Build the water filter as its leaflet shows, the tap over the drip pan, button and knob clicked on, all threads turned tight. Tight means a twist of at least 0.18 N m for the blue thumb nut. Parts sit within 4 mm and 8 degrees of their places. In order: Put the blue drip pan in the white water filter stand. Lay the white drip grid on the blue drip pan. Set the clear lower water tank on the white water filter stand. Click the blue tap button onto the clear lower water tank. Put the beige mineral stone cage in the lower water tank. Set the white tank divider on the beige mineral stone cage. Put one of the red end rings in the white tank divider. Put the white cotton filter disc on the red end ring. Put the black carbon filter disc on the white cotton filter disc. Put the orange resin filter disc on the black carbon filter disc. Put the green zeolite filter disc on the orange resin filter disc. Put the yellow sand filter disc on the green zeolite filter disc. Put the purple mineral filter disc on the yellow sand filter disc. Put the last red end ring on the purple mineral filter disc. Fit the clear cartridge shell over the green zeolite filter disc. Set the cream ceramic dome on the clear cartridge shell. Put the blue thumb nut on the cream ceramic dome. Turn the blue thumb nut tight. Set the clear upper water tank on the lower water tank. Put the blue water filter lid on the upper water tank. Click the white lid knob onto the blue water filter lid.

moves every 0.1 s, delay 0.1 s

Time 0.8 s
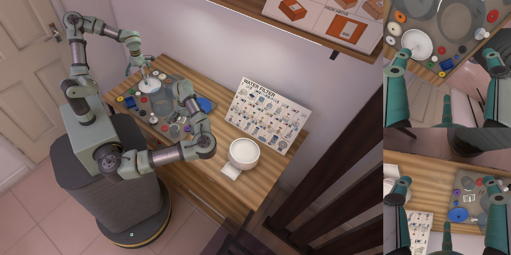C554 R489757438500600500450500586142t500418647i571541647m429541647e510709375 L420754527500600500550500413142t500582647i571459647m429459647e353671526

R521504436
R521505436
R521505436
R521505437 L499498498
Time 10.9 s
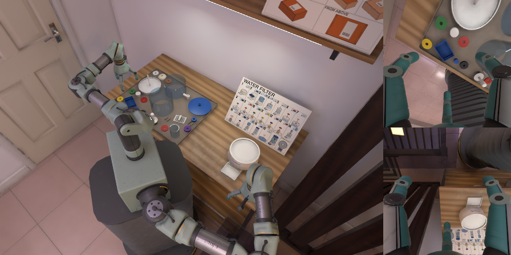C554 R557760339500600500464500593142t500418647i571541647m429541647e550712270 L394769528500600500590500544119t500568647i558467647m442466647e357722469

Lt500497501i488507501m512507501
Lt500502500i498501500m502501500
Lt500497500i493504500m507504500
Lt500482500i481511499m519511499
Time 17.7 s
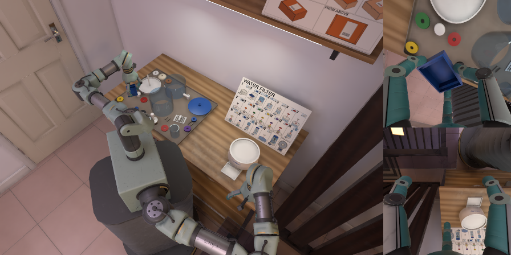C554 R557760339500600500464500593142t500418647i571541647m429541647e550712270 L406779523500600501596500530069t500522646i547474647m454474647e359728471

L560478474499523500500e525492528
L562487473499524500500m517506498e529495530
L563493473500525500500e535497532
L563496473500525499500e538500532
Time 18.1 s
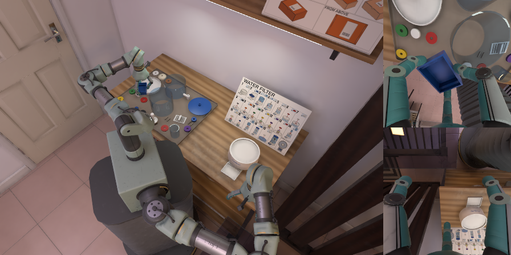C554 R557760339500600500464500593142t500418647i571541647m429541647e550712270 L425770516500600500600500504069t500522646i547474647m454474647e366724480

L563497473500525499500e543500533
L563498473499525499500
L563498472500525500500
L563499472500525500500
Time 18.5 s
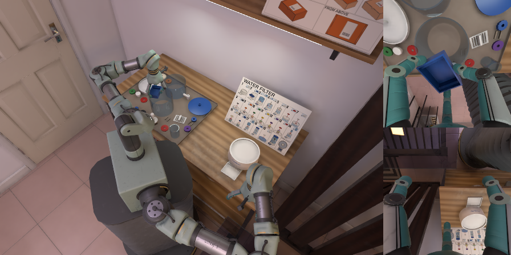C554 R557760339500600500464500593142t500418647i571541647m429541647e550712270 L447769507500600500597500475069t500522646i547474647m454474647e380723491

L563500472500525500500
L563501472500524499500
L563502472500524499500t500493497i483506498
L562504471500524499500
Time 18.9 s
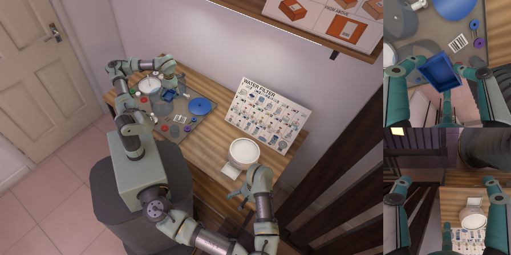C554 R557760339500600500464500593142t500418647i571541647m429541647e550712270 L468770499499600500586501449069t500522646i547474647m454474647e399722501

L559506468500525500500
L555506464500525500500
L550506458500525500500e564498504
L545506452500525499500
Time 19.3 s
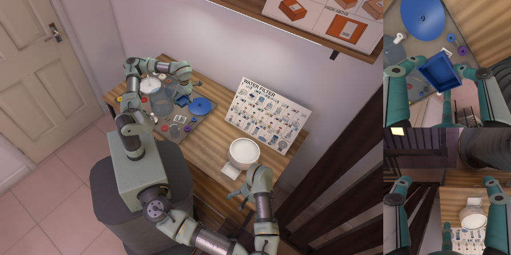C554 R557760339500600500464500593142t500418647i571541647m429541647e550712270 L489772489499600500568501427069t500521646i547474647m454474647e421722506

L540506446500525499500
L537506443500525499500
L535507441499525500500
L535507440499525500500
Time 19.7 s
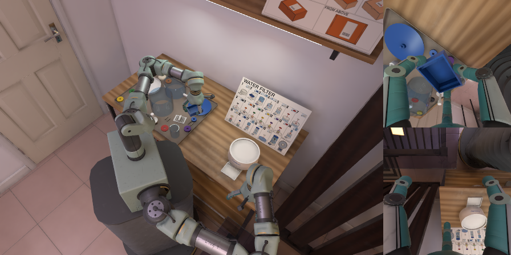C554 R557760339500600500464500593142t500418647i571541647m429541647e549712270 L503775473500600501544501410069t500521646i547474647m454474647e442721506

L535507440499525500500
L535507440500525500500
L535507441500524499500
L535507441500524499500
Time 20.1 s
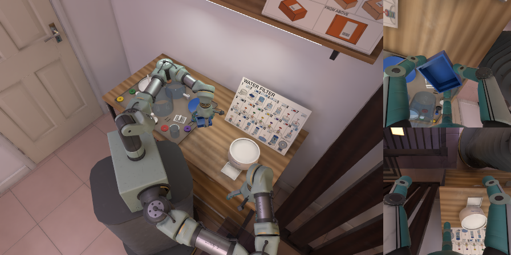C554 R557760339500600500464500593142t500418647i571541647m429541647e549712270 L515777453499600500517500401069t500521646i547474647m454474647e464722500

L534506441500525499500
L534506441500525500500
L535506441500525500500t500494498i482505498
L535507441499525500500
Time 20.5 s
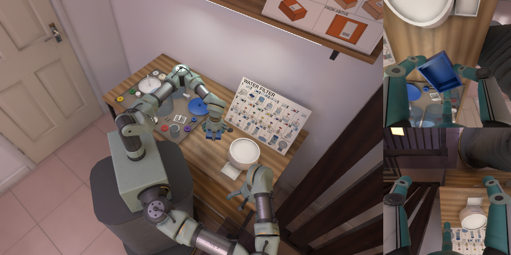C554 R557760339500600500464500593142t500418647i571541647m429541647e549712270 L528780434500600501488501401069t500521646i547474647m454474647e485722489

R499499500 L535507441499525499500
L534507441499524499500
L533510443500524499500e541505447
L531514447500522499500e535508448
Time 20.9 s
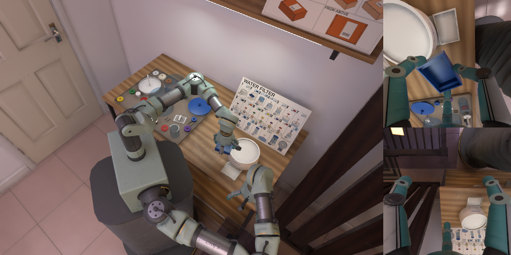C554 R558760338500600500464500593142t500418647i571541647m429541647e549712270 L540783414499600500461500408070t500522646i546473647m454474647e502722473

L524523458500518499500e526516457
L516530472500512499500e516521470
L508537486500507499500t500496499i483506498m518504498
L503539494t500498499m519503498
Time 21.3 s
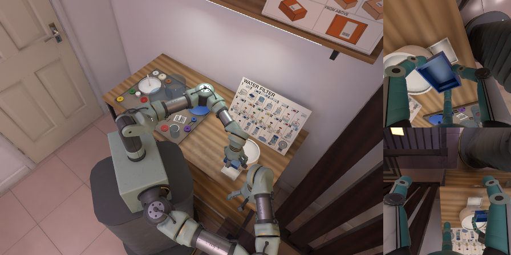C554 R558760338500600500464500593142t500418647i571541647m429541647e549712270 L549790399499600501441500419067t500519645i546474646m453475647e512726458

L500539499
L499534500
L499522500i482503498
Lt500500501
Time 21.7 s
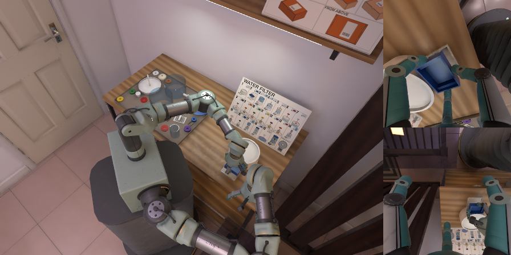C554 R557760339500600500464500593142t500418647i571541647m429541647e550712270 L550803397500600501439500421066t500518644i547475646m454475646e512734455

L498501500m519503498
Lm518502498
Lt500495497i485507499m515507499
hold
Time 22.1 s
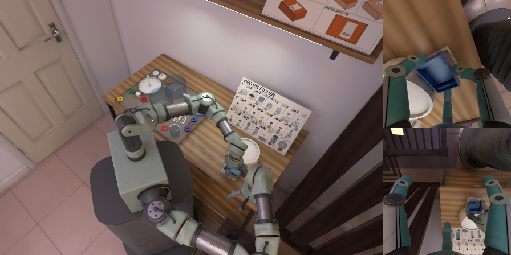C554 R558760338500600500464500593142t500418647i571541647m429541647e549712270 L550806397500600501439501421066t500518646i547475646m454475646e512736455

hold
hold
L499499502m516505498
Lt500496498i484505498
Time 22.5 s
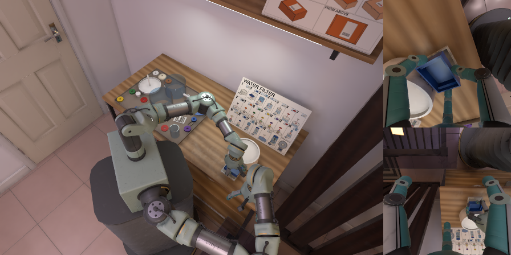C554 R558760338500600500464500593142t500418647i571541647m429541647e549712270 L550806397500600501439501421065t500518644i547476646m454476647e512736455

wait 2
Li484504499
L497500500502500499500
L495502499505500498500m516504499
L494504498509501497500
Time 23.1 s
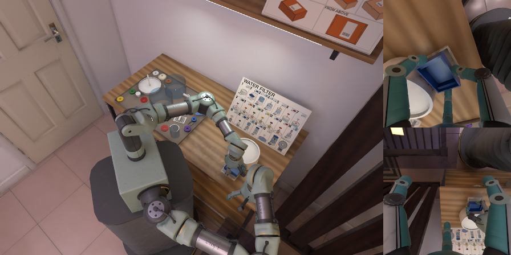C554 R558760338500600500464500593142t500418647i571541647m429541647e549712270 L550806397500600501439501421065t500518644i547476646m454476647e512736455

L493505498511501496500t500497499
L494505498510501497500
L494505499508500497500
L496506499
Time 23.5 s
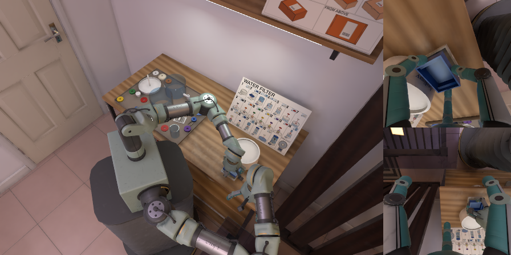C554 R558760338500600500464500593142t500418647i571541647m429541647e549712270 L549808397504599512439512422066t500518644i547476646m454476647e514735451

L497508500m517504498
L499506499
L499504498
L499501498499500500500
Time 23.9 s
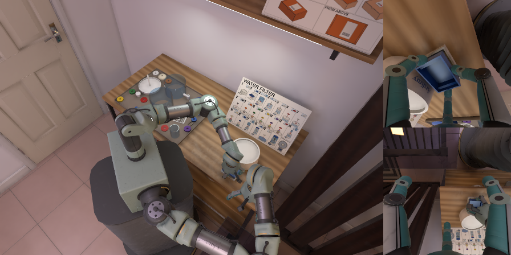C554 R558760338500600500464500593142t500418647i571541647m429541647e549712270 L548811397505599516439516422066t500518644i547476646m454476647e515735449

L499501499498500500500m517503498
L499501501495500500500
L499502503493500500500
L499503503492500500500
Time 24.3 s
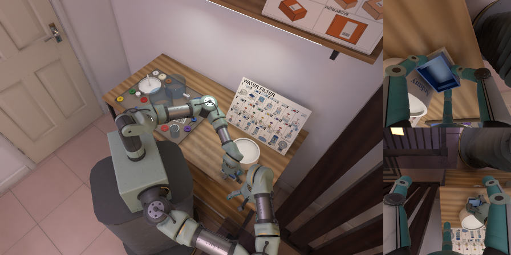C554 R557760338500600500464500593142t500418647i571541647m429541647e549712270 L548811396505599514439514422066t500518644i547476647m454476647e515736449

L499503503494500500500
L499502502i483504498
L499500501498500500500
Lt500498499
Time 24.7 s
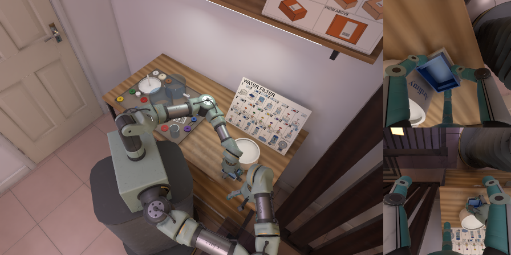C554 R558760339500600500464500593142t500418647i571541647m429541647e549712270 L548813397505600506439508421066t500518644i547476647m454475647e512739453

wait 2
Lt500499500i491502500m509502500
Lt500499500i500500501m500500501
Lt500501500i501499500m499499500
Lt500503500i502499500m498499500
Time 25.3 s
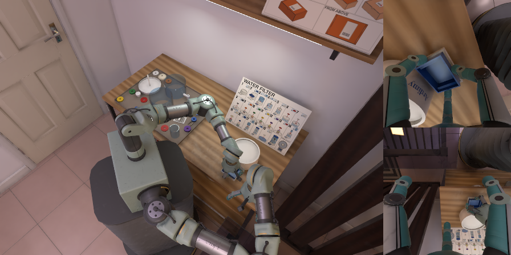C554 R558760338500600500464500593142t500418647i571541647m429541647e549712270 L548813397505600506439507421068t500518645i548475647m453475647e512740454

L499499501t500505500i503498500m497498500
Lt500514501i506495500m494495500
Lt500530502i512491500m487491500
Lt500539502i518488500m482488500
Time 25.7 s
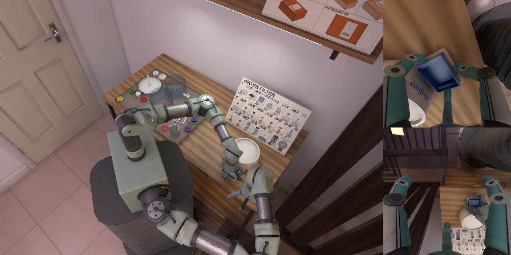C554 R558760338500600500464500593142t500418647i571541647m429541647e549712270 L548813397505600506439507421081t500527645i552472647m448472647e512740454

Lt500533501i515490500
Li507495499m493495499
Li499500499m501500499
Li495502500m505502500
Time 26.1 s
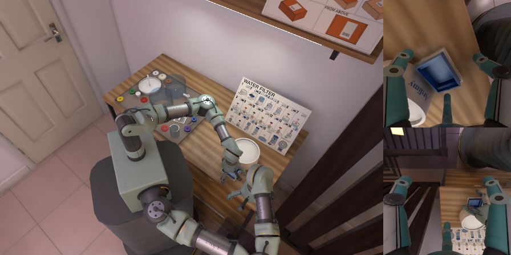C554 R558760338500600500464500593142t500418647i571541647m429541647e549712270 L548813397505600506439507421130t500565647i568462647m433462647e512740454

Li494503500m506503500
Li494503500m506503500
Li494503500m506503500
Li496502500
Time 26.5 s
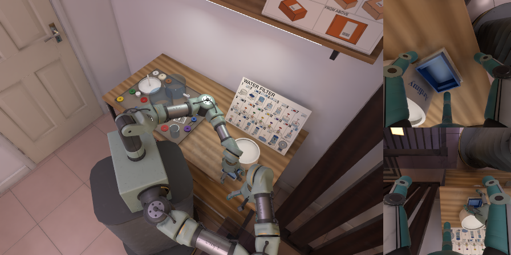C554 R558760338500600500464500593142t500418647i571541647m429541647e549712270 L548813397505600506439507421121t500566647i561465647m440465647e512740454

hold
Lm501501500
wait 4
L498484500t500493500i493504500m507504500e501493501
L498469502t500489500i490506500m510506500e501484504
L495451508500499500500i490506500m510506500e499473511
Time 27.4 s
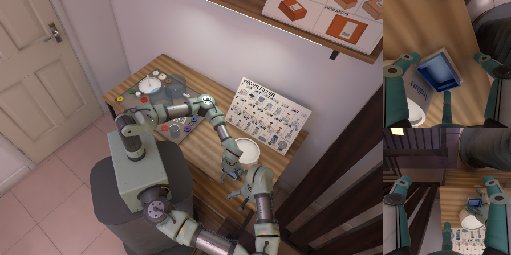C554 R558760338500600500464500593142t500418647i571541647m429541647e549712270 L548812397505600506439507421114t500565647i557467647m444468647e512739454

L490447518500497500500t500493500i490506500m510506500e494467520
L482455534500493500500i490506500m510506500e485470533
L475470548500489499500t500496500i490506500m510506500e475480544
L469485558500487499500t500494500i490506500m510506500e466492551
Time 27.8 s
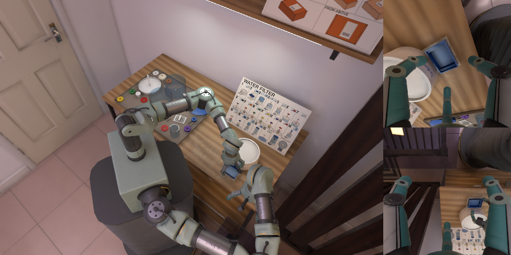C554 R558760338500600500464500593142t500418647i571541647m429541647e549712270 L546797401505600506441507419088t500554647i544475647m456475647e510729460

L467494562500486499500t500492500i489506500m511506500e460500552
L467499563500486499500t500489500i489506500m511506500
L467501562500486499500t500488500i489506500m511506500
L467501562500486500500t500488500i489506500m511506500
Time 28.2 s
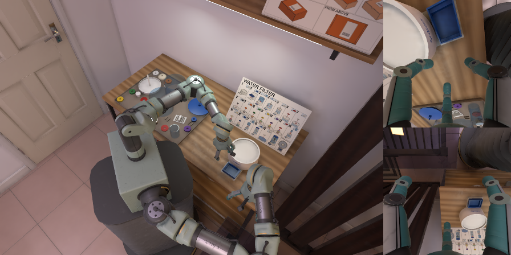C554 R557760339500600500464500593142t500418647i571541647m429541647e549712270 L536793421506600506455508411063t500545647i532482647m468482647e497728478

L466501562500486500500t500487500i489506500m511506500
L467500563500485500500t500487500i495503500m505503500
L467501563501485499500t500487500i495503500m505503500
L466501563501486499500t500497498i495503498m505503498
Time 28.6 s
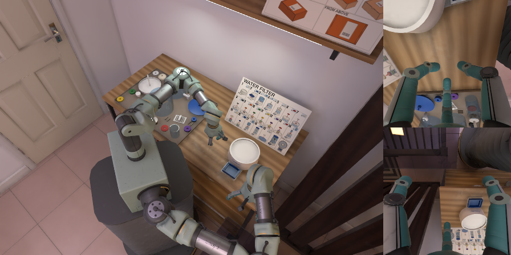C554 R557760338500600500464500593142t500418647i571541647m429541647e549712270 L525794441505600507470508405035t500530647i521488647m480488647e479727493

L465501561501486499500t500495497i489506496m510506496
L462500559501486499500t500497499i498501499m502501499
L458500556501485499500t500492499i495503498m504503498
L453501552501485499500t500490498i493504497m507504497
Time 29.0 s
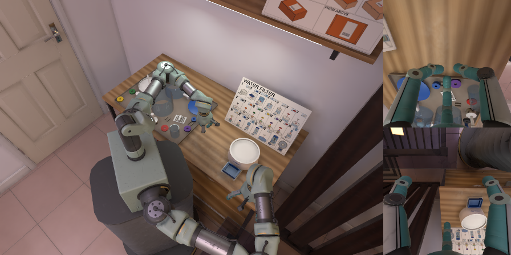C554 R557760339500600500464500593142t500418647i571541647m429541647e549712270 L514794462505600508486509401019t500522645i513492645m487492644e457727503

L449501548501485499500t500500501i503498502m497498502
L445501543501486499500m495497503
L443501539501486499500
L443502536500487500500
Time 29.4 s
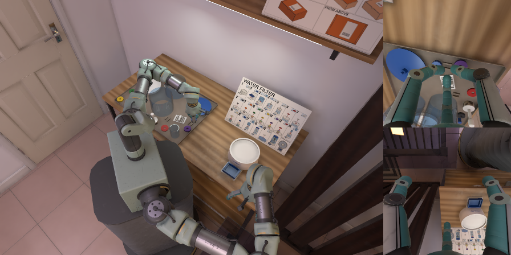C554 R557760339500600500464500593142t500418647i571541647m429541647e549712270 L497795479505599510503510401017t500518646i514492645m486492645e433726506

L447505532500487500500
L460513523500491500500
L475520513501494500500
L489518505
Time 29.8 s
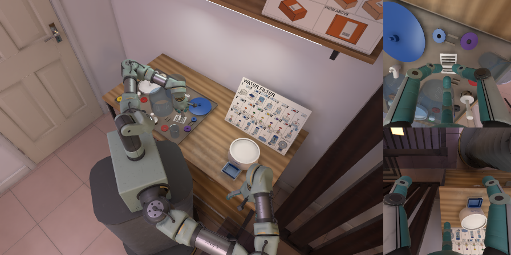C554 R557760339500600500464500593142t500418647i571541647m429541647e549712270 L480797490504599510517510402023t500520646i517490647m483490647e411725504

hold
L499502500
hold
hold
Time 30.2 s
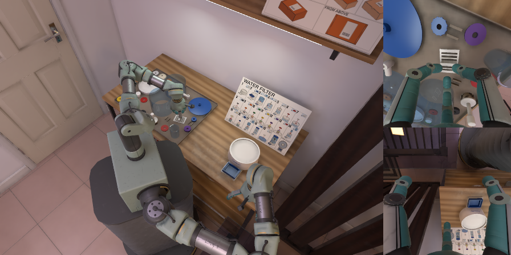C554 R558760339500600500464500593142t500418647i571541647m429541647e550713270 L477802492504599511520510402023t500520646i517490647m483490647e409726504

hold
hold
L500499498
hold
hold
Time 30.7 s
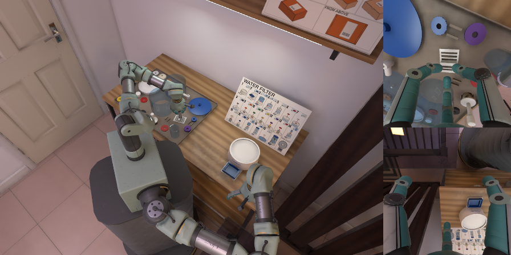C554 R557760339500600500464500593142t500418647i571541647m429541647e550712270 L477802491504599511520510402023t500520646i517490647m483490647e409726504

L500498499
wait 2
L499510499
L499521499
L498526499
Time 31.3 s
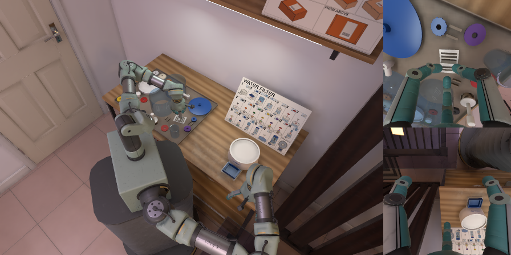C554 R557760339500600500464500593142t500418647i571541647m429541647e549712270 L477802491504599511520510402023t500520646i517490647m483490647e410726504

L499523499
L499517499
L499513499
L499508499
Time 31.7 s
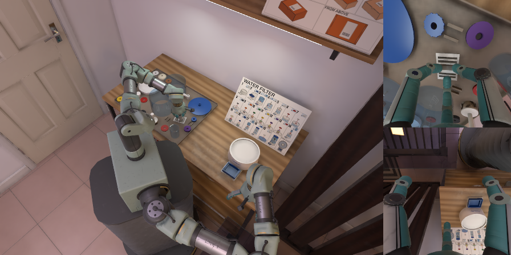C554 R557760339500600500464500593142t500418647i571541647m429541647e549712270 L477811491504599511520510402023t500520646i517490647m483490647e412728504

hold
hold
hold
Lt500496500i496502500m504502500
Li496503500m505503500
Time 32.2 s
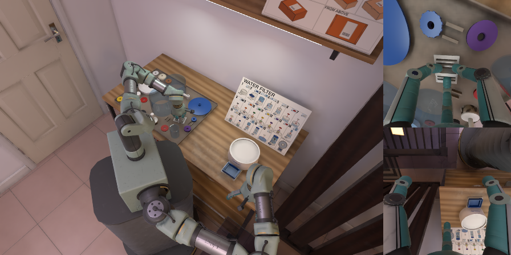C554 R557760339500600500464500593142t500418647i571541647m429541647e550712270 L477813491504599511520510402023t500520646i517490647m483490647e412729504

Lt500496500i495503500
Lt500496501i495503500m505503500
Lt500496501i495503500m505503500
Lt500495500i495503499m501500499
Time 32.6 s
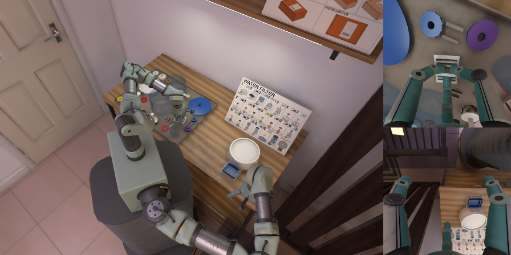C554 R557760339500600500464500593142t500418647i571541647m429541647e550712270 L477813491504599511520510402013t500515647i512493647m487493647e412729504

Lt500500499i494503499
Li493503499
hold
Lt500498499i497501498m504502498
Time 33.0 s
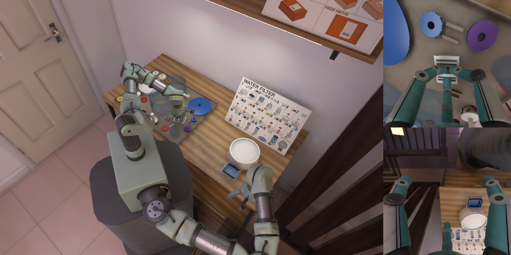C554 R557760339500600500464500593142t500418647i571541647m429541647e550712270 L477813491504599511520510402010t500514646i508496648m486492647e412729504

Lt500494498i494503495m508504496
Lt500491497i490505493m512507494
L500496499
L501483499i491503495
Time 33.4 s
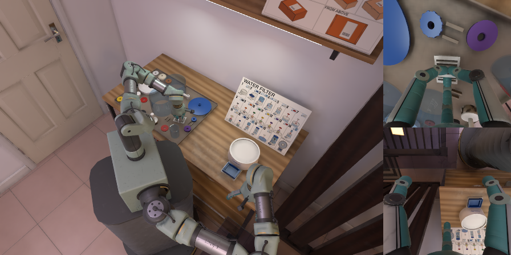C554 R557760339500600500464500593142t500418647i571541647m429541647e550712270 L477813491504599511520510402005t500510645i507498645m487493646e412729504

L504468497
L515457491500502500500
L529455482500503500500
L544465474500504500500
